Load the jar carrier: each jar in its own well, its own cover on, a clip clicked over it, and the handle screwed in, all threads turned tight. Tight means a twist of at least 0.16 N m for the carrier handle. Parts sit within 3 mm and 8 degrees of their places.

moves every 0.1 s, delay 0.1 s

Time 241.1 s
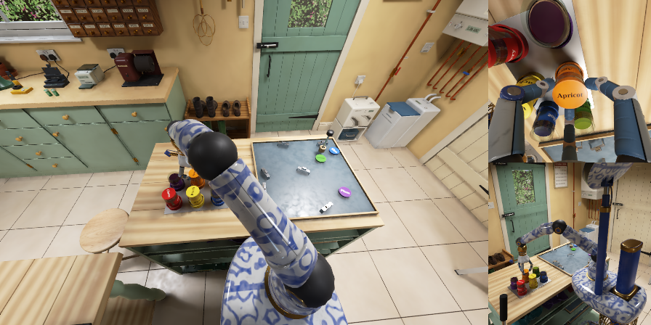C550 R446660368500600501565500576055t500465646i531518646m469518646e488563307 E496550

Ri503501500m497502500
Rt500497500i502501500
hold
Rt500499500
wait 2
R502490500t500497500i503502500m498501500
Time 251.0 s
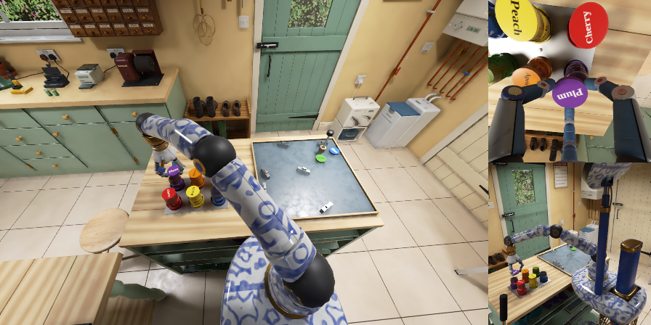C550 R424651365501600499405501531050t500467646i529517646m471516646e486574315 E496550

R496502501
hold
R500499500
R500500500
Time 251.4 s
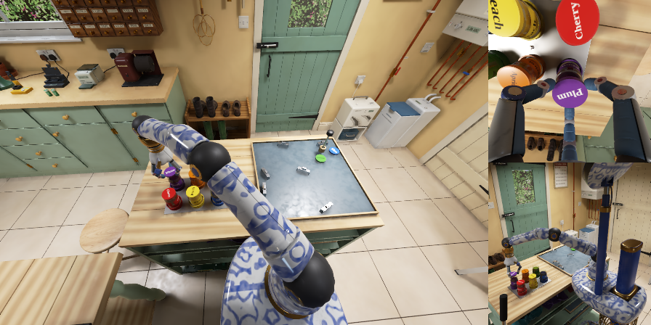C550 R421653366500600500405500531050t500467646i529517646m471516646e484577316 E496550

R501504500
R502509501
R502511501
R501510500
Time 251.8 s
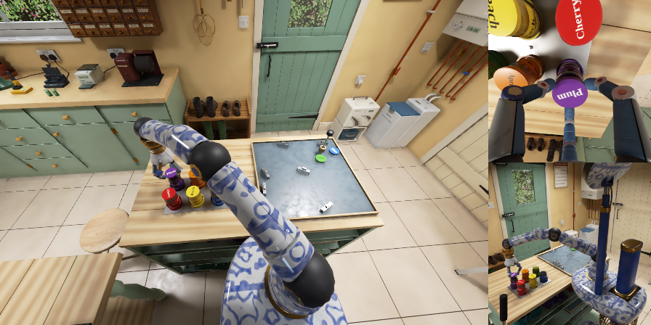C550 R421656366500600500405500531050t500467646i529517646m471516646e484578316 E496550

R500509500
R500509500t500507498i491494497m509495497
R500506500t500502499i497498499m503498499
Rt500499500i500501500m499500500
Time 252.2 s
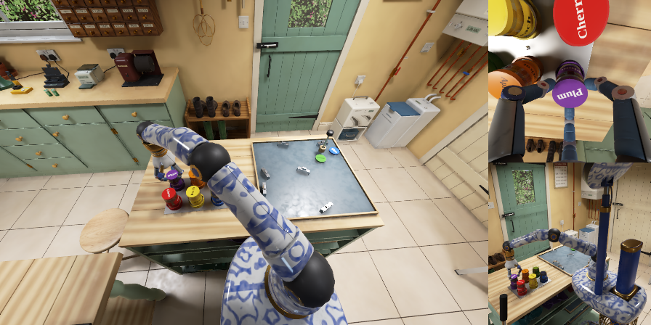C550 R421660366500600500405500531051t500467646i530517646m471516646e483579316 E496550

Rt500499500i501501500m499501500
Rt500498500i501501500m499501500
Rt500498500i502501500m498501500
Rt500496500i503502500m497502500
Rm497502500
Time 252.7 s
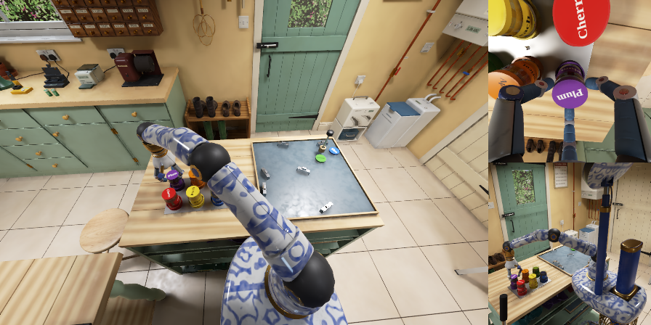C550 R421660366500600500405500531056t500464646i532518646m469518646e483579316 E496550

hold
Rt500499500
Rm499501500
Rt500499500
hold
Ri501500500
hold
R501498500t500497500i503502500m497502500
R501489500
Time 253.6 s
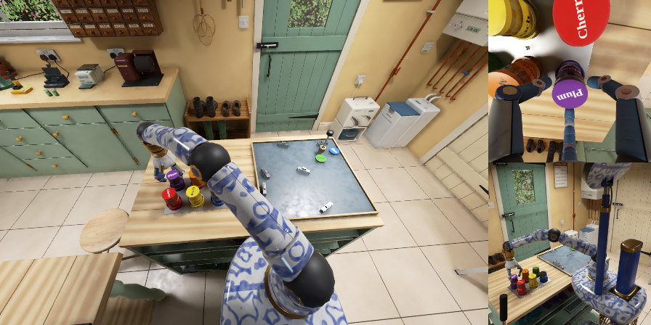C550 R421660366500600500405500531063t500460646i535520646m466520646e483579316 E496550

R504478500
R514473501
R527474502500501500500
R541480504500506500500
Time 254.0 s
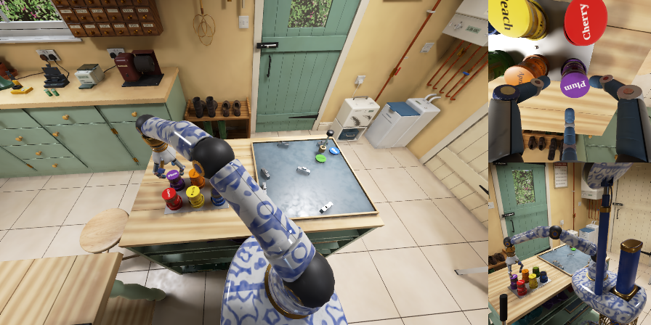C550 R425651366500600500405500531069t500458646i537521646m463521646e486574316 E496550

R550488505500511500500
R554496505500512500500
R554500505500511499500
R555503505500510499500
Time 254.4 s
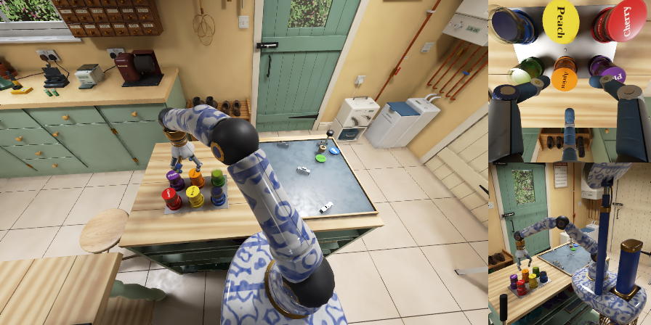C550 R446647368499600501410499544069t500458646i537521646m463521646e499559313 E496550

R555504505499509500500
R555505506499509500500
R554505506500510499500e520487494
R554505506500510499500e518488494
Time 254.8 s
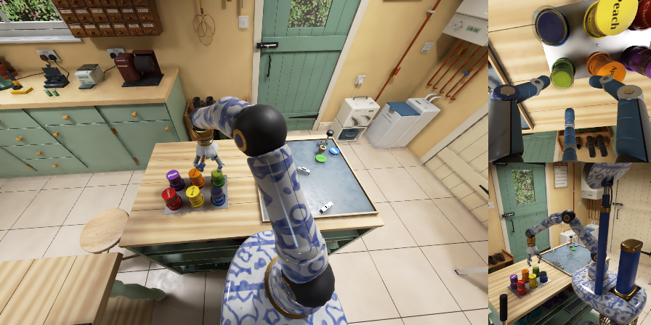C550 R469649371499600501418499557069t500458646i537521646m463521646e510551311 E496550

R554505506500509500500
R555505507500509500500
R554505508500510500500
R553505509500510499500
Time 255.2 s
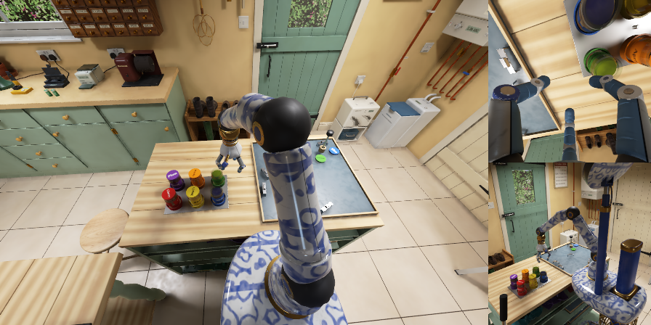C550 R492652373499600501426499568069t500458646i537521646m463521646e519546309 E496550

R554505510500509499500
R554505511500509500500
R554505511500510500500
R553505512500510499500
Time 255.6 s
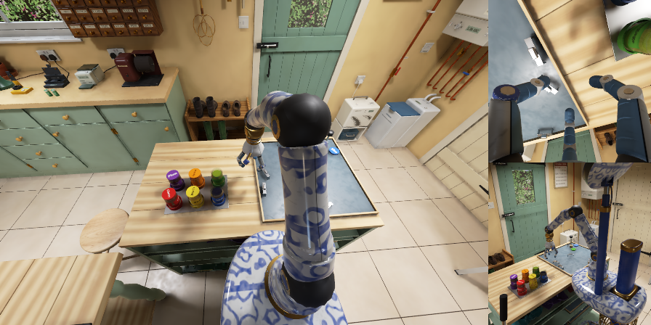C550 R515654378499600501437498577069t500458646i537521646m463521646e527545310 E496550

R553505513500509499500
R553505514501509499500
R553505514501510500500
R552505515501510500500
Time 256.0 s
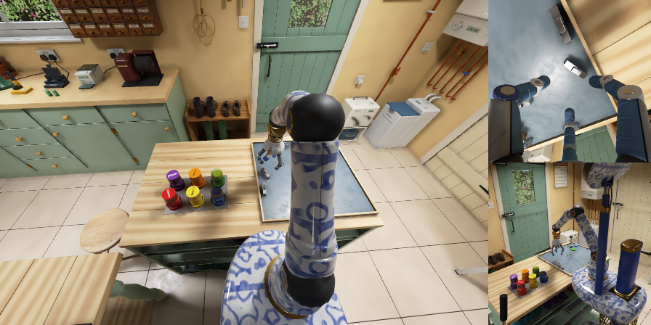C550 R538656383500600502448498585069t500458646i537521646m463521646e535547314 E496550

R552505516500509499500
R552505517500509499500
R552505518501509500500
R552505518501510500500
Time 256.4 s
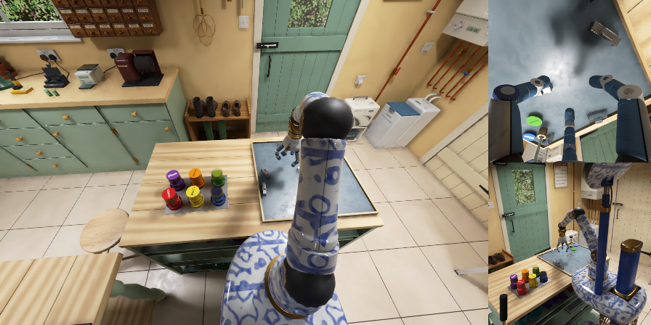C550 R560658390500600502461499592069t500458646i537521646m463521646e544553320 E496550

R551505518501510499500
R551505519501509499500
R551505519501509499500
R551506518501511500500
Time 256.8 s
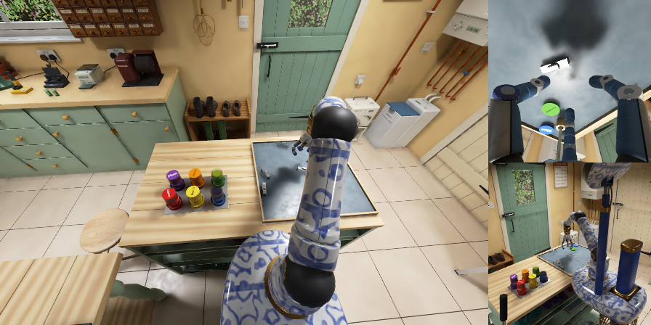C550 R582661399501600502474498596069t500458646i537521646m463521646e553562328 E496550

R550507518501511500500
R549510518501510499500
R545512517501509499500
R533514512
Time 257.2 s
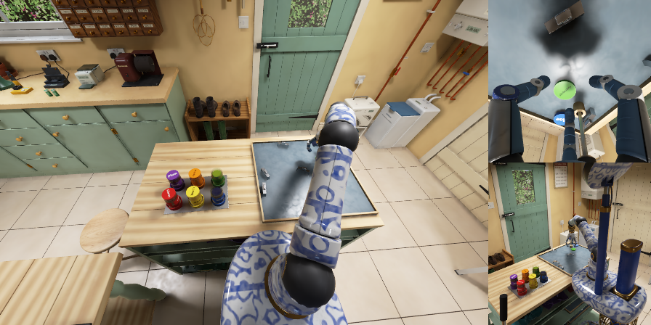C550 R603664406501600502489498599069t500458646i537521646m463521646e565577334 E496550

R521513508501502499500
R509508504
hold
hold
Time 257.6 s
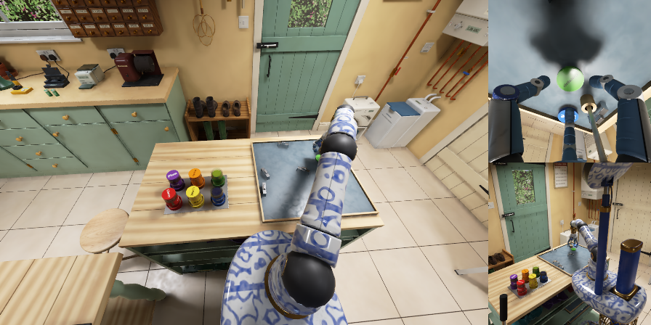C550 R611669409502600503492498600069t500458646i537521646m463521646e571590337 E496550

hold
hold
R499507501499500501500
R498515501
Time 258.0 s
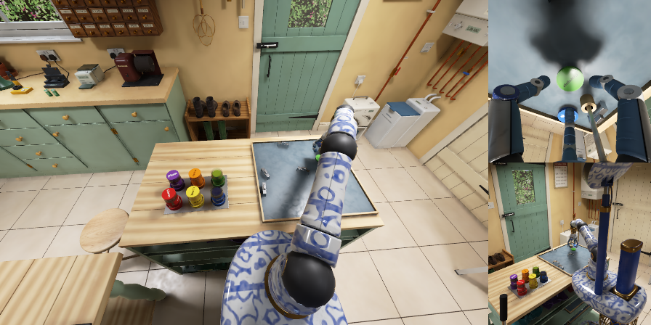C550 R611669409502600503492497600069t500458646i537521646m463521646e571589337 E496550

R499520500499500501500
R499520500t500502500i498499500m502499500
R500517500t500508500i493496500m507496500
R500512500t500511500i490494500m510494500
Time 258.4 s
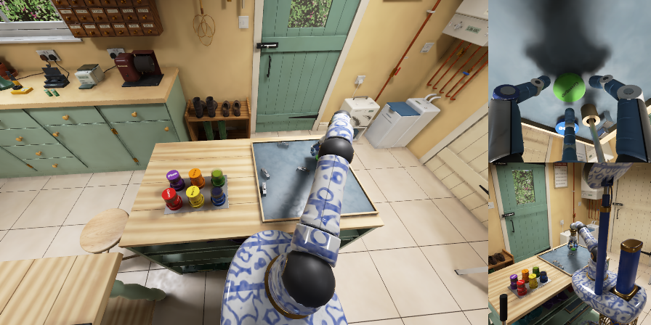C550 R610677409500600501492499600067t500459646i536521646m464521646e572595339 E496550

R500506500t500511500i490494500m510494500
Rt500501500i498499500m502499500
Rt500504499i494496498m506496498
Rt500509497i489493496m511493496
Rt500510497i487492496m513493496
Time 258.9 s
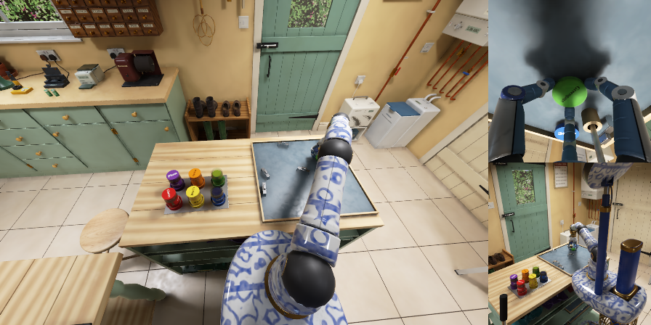C550 R610679409501600502492498600052t500466646i529517646m471517646e572597339 E496550

Ri488493496
Rm512493496
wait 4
R500501499
hold
hold
hold
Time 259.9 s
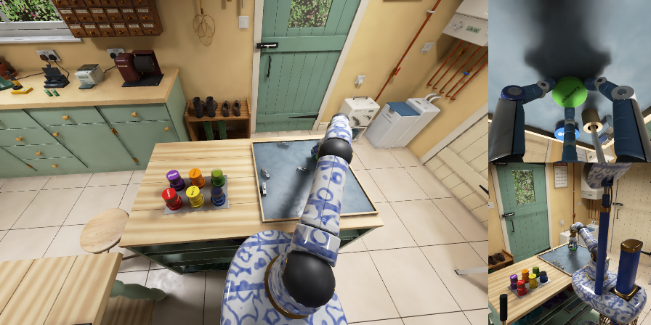C550 R610679409501600502492498600051t500467646i529517646m471517646e572596339 E496550

R499491500
R496481499
R485476496
R473477492500498500500
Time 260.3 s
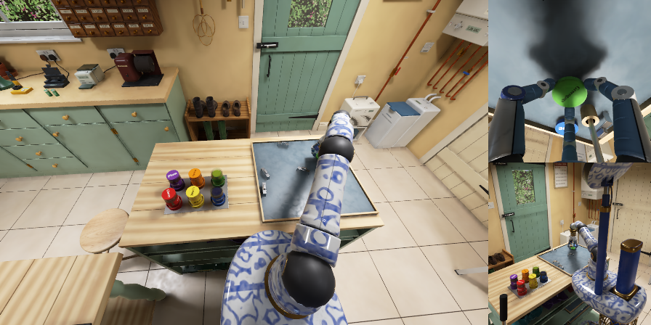C550 R609675409501600502492498600051t500467646i529517646m471517646e571593338 E496550

R466481489500491500500
R462486488500484500500
R457489486500481500500
R452489485499481500500e473467488
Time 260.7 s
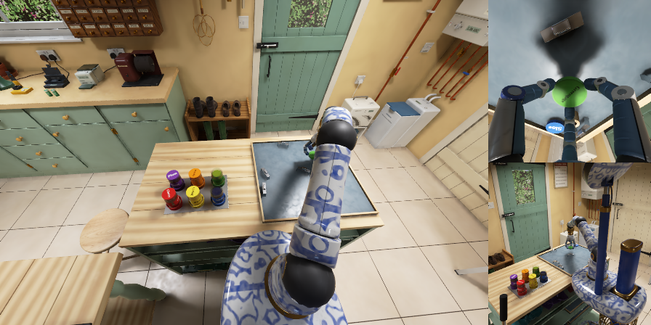C550 R594668404501600502476498597051t500467646i529517646m471517646e563576335 E496550

R448489484499482500500
R447490484499482500500
R446491483499482500500
R446491484500483501500
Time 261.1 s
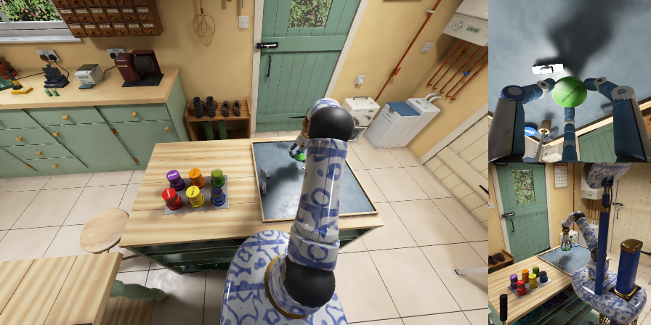C550 R572663397501600502451498587051t500467646i529517646m471517646e552562328 E496550

R446491484500483501500
R446490484499483500500
R446490483499483500500
R445491484500483501500
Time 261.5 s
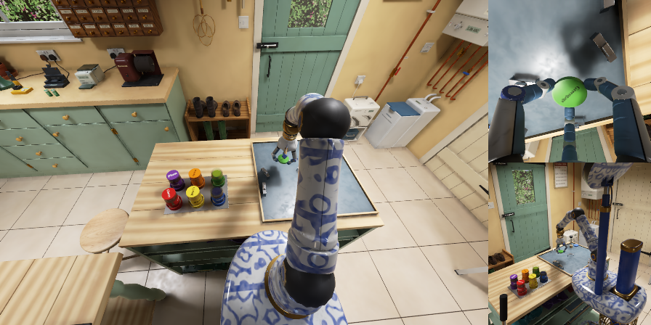C550 R549659390500600503431498572051t500467646i529517646m471517646e543553321 E496550

R447491484500483501500
R447491484499482500500
R446491484499482500500
R446491484500483500500
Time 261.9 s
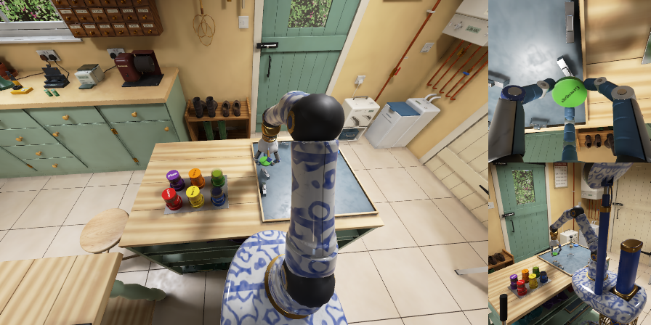C550 R526656383499600503414498552051t500467646i529517646m471517646e535548315 E496550

R446491483500483501500
R447491483500482501500
R450493485500482500500
R453494486500482500500
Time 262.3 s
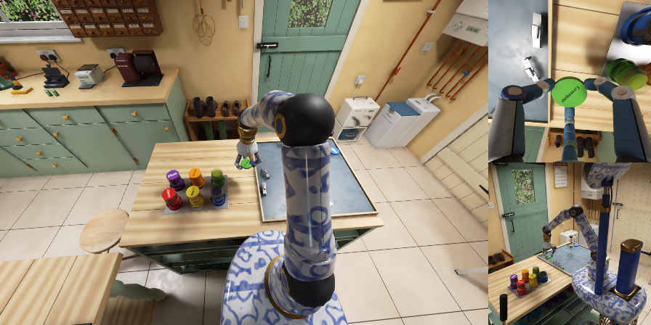C550 R503652376498600503404498528051t500467646i529517646m471517646e529545311 E496550

R457497487500483501500
R462500488500486501500
R470504491500492500500
R478507494
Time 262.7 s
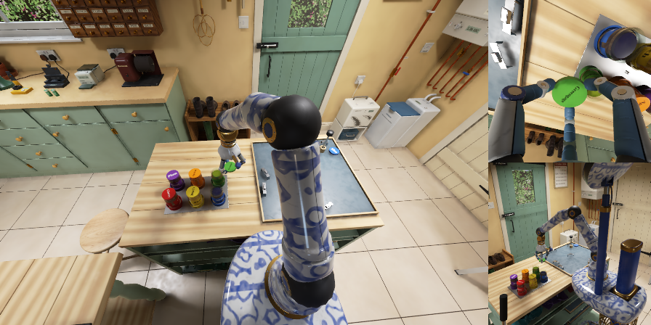C550 R486651371498600503400498506051t500467646i529517646m471517646e523546310 E496550

R489506497
R497503499i489492496m511492496
R500500500500500501500
hold
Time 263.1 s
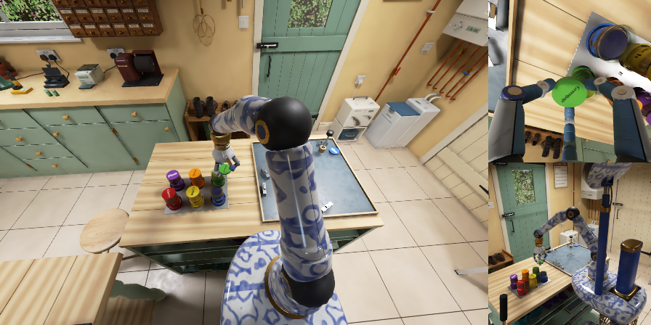C550 R481654370498600502400498505051t500467646i529516646m471516646e520547311 E496550

hold
B500501500
B502508500
B504519500
B506527500
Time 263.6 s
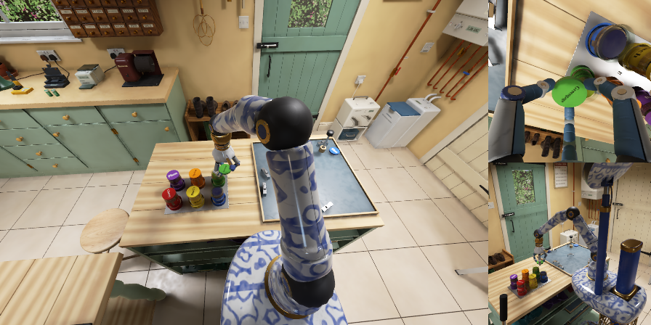C550 R481653370497600502400497505051t500467646i529516646m471516646e520547311 E496550

B505526500
B503516500
hold
hold
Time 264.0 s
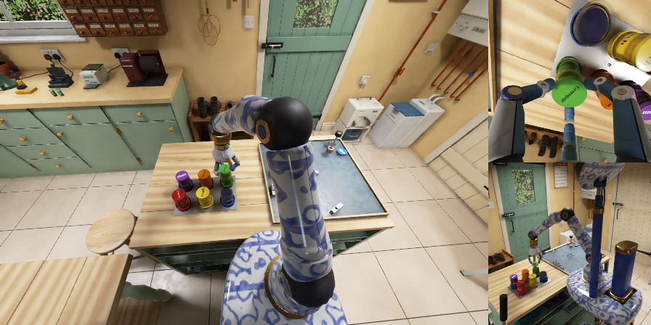C550 R482653370498600502400498505051t500467646i529516646m471516646e521547310 E496550

hold
hold
R500504500499500500500
R500508500499500499500
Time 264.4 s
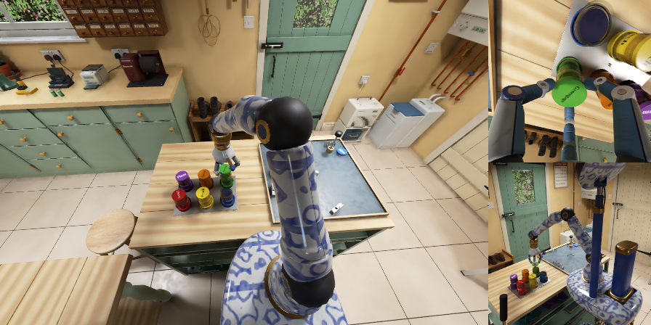C550 R481653370497600502400497505051t500467646i529516646m471516646e521547311 E496550

R500510500499500499500
R499510499
R500510500
R500509500t500507498i491494497m509495497
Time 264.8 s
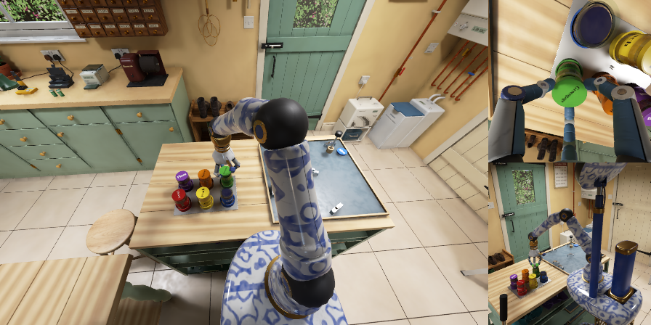C550 R481657370498600501400498505051t500467646i529516646m471516646e520549313 E496550

R500506500t500503499i497498499m503498499
Rt500499500i501500500m499500500
Rt500499500i501501500m499501500
Rt500498500i502501500m499501500
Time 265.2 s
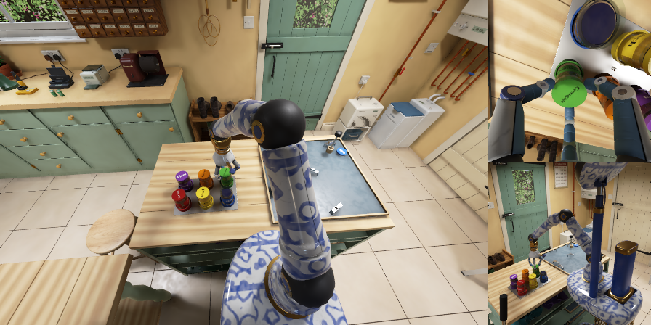C550 R481660370498600501400498505052t500466646i530517646m470517646e519550314 E496550

Rt500498500i502501500m498501500
Rt500496500i503502500m497502500
Rt500497500
Rm498501500
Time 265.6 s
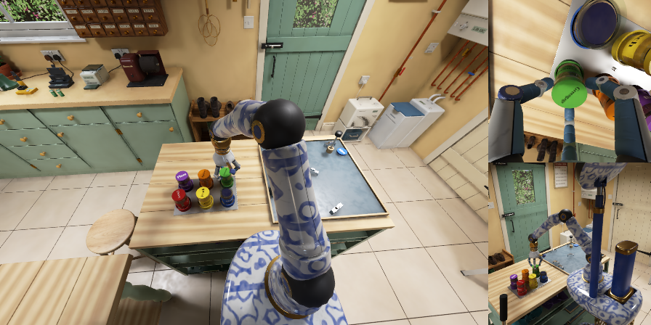C550 R481660370498600501400498505058t500463646i532518646m468518646e519550314 E496550

Rt500499500i501501500
Rm499501500
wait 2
R501490500
R505480500t500502500i498499500m502499500
R516479503t500508500i494496500m507496500
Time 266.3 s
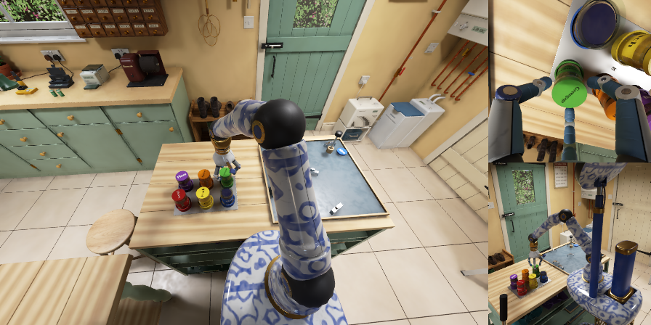C550 R481659370498600501400498505063t500461646i534520646m466520646e519549313 E496550

R528484506t500511500i490494500m510494500
R541492509t500511500i491495500m510494500
R550499510499500499500t500501500i498499500m502499500
R554502511t500505499i494496498m506496498
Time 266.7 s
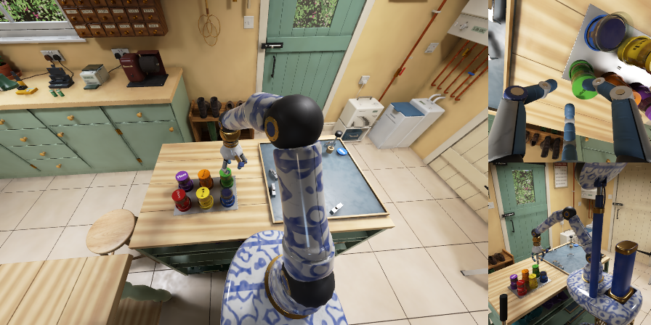C550 R492652372498600501400498505043t500471646i526515646m474515646e526546310 E496550

R555503511t500503500i497498500m503498500
R555504511500501499500t500503499i497498499m504498499
R554504511t500500501i501501501m499501501
R553506511499500499500t500501500i499500500m501500500
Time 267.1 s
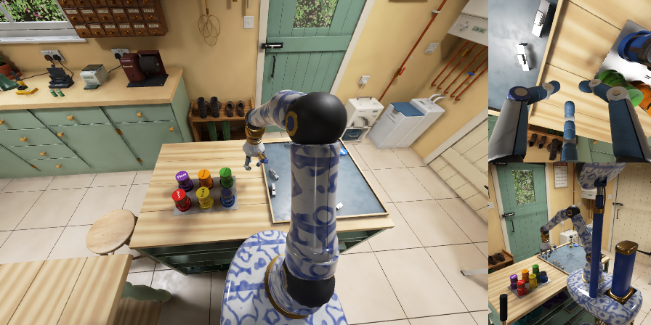C550 R515653377499600501400499505034t500475646i522512646m479512646e535545311 E496550

R552509511t500505499i494497498m506497498
R544516509500500499500t500501500i500500501m500500501
R532523507t500504499i496497499m504497499
R519525504t500498501i503501502m497502502
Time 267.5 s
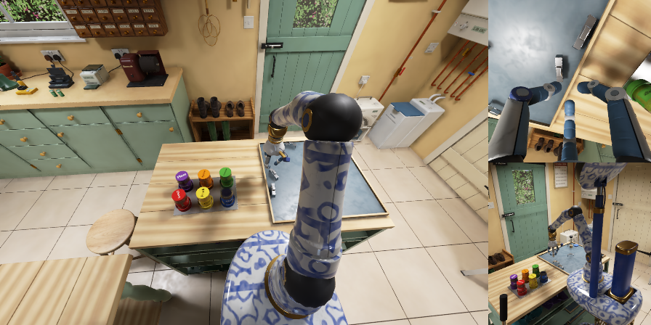C550 R536658381499600500400499505028t500477645i519511645m481511645e543548315 E496550

R509522502i502501501
R503513500t500497501m497502501
hold
R500500500
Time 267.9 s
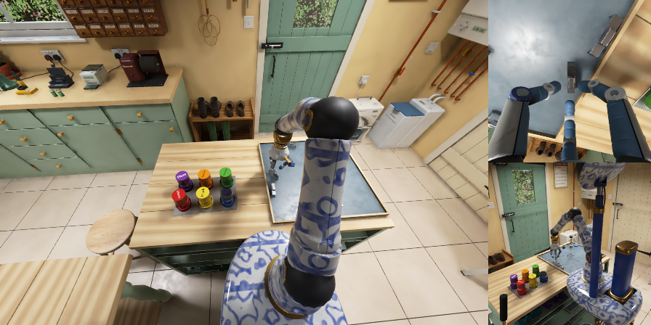C550 R542666382500600500400500505033t500476646i521512646m479512647e545552319 E496550

hold
R500501500
R499507499
R498514497t500502500i498499500m502498500
R498517497t500508500i493496500m507496500
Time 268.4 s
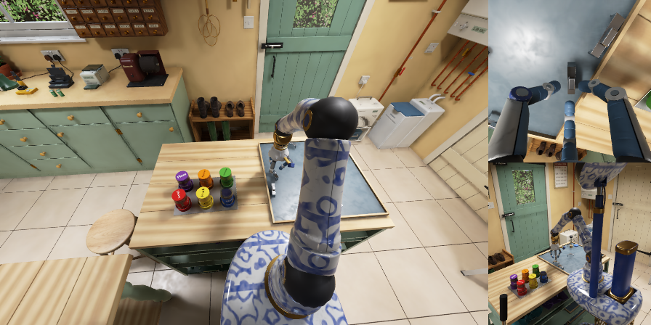C550 R542668382500600500400500505034t500475646i522512646m478513647e545552320 E496550

R499516499t500503500i498499500m502499500
R500509500t500506497i491495496m508495496
Rt500503500i497498500m503498500
Rt500503501i497499501
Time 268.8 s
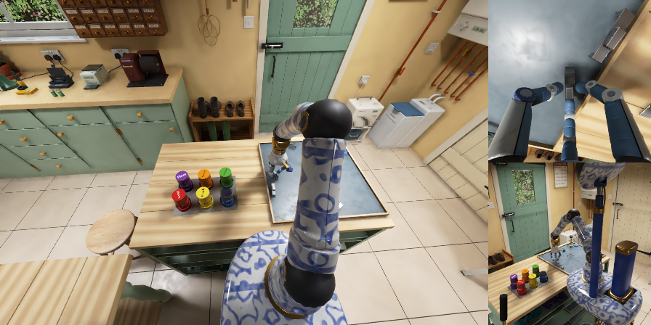C550 R541674381500600500400500505023t500481646i517509646m483510646e545555322 E496550

Ri499500502m501499502
Rt500501500i499499500m501499500
Rt500508497i490494495m510494495
Rt500502500i498499500m502499500
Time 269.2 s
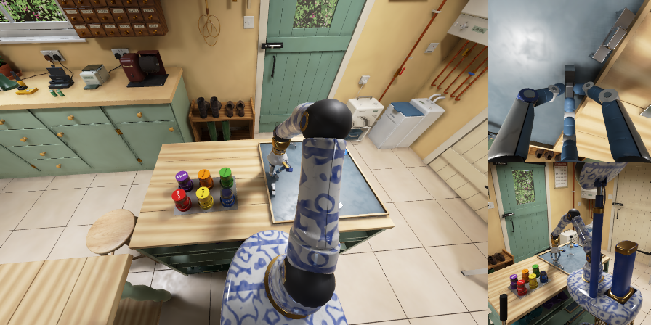C550 R541674381500600500400500505016t500484647i514508647m486508647e545555323 E496550

Rt500504499i495497498m505497498
R500498500t500509496i489494494m511494494
R500488499t500512493i484491490m516491490
R498476499t500510494i487492492m513493492
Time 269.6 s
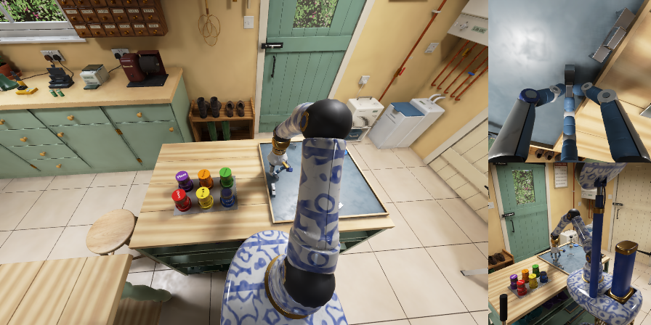C550 R541674381500600500400500505011t500486646i512507646m488506646e545555322 E496550

R493463496t500509495m512494493
R486456493500499499500t500511495i485491491m514492492
R479461490500494499500t500513493i483489489m516491490
R473471488500488500500
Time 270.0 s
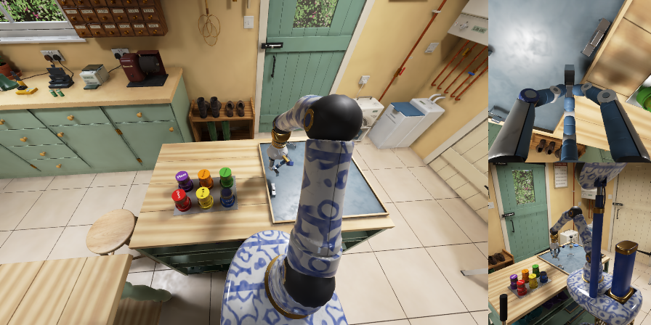C550 R538659380500600500400500505010t500486645i511507645m489506645e543548315 E496550

R468481485499483500500
R465486483499481500500m516491490
R460490481499481500500
R457493480500481501500
